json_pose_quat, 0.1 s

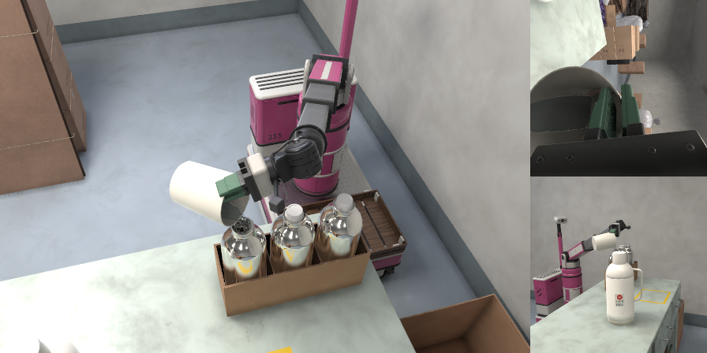R 712 -561 1239, 3 -97 -25, 5 -24 97, 11. Camera 1358 -646 1997, -65 18 -74, 26 97 0
{"arm": {"position": [0.712, -0.561, 1.239], "rotation": [0.614, 0.789, 0.031, -0.004], "gripper": 0.011}}

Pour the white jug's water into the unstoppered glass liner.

{"arm": {"position": [0.714, -0.560, 1.240], "rotation": [0.615, 0.788, 0.032, -0.005], "gripper": 0.000}}
